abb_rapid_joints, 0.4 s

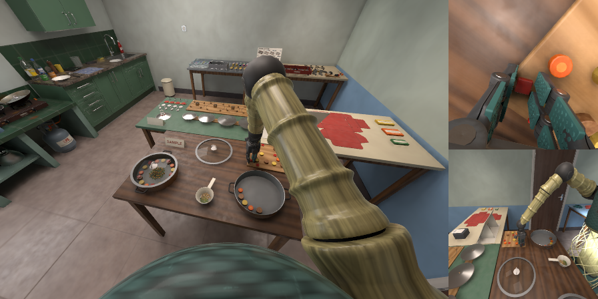R joints 112 -11 -13 84 31 -33 -28, 827 -219 37, -1 0 -100, 11 -99 0, 26. Torso joints 749. Camera 133 -4 802, 72 -3 -69, -4 -100 0
MoveAbsJ [112.1,-11.1,-13.2,84.0,31.1,-33.1,-28.2], vmax, fine, tool0;
g_MoveTo 26.3;
Set_torso [749.1];

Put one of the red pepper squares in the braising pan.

MoveAbsJ [112.0,-11.1,-13.2,83.9,31.1,-33.1,-28.2], vmax, fine, tool0;
g_MoveTo 18.3;
